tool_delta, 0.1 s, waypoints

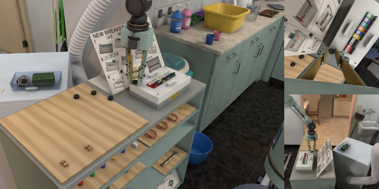R 1 582 1011, 0 100 0, 94 0 -34, 33. Base. Camera 1511, 3 55 83, 100 -6 0

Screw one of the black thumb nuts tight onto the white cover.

R500500499500500425500 B500499500
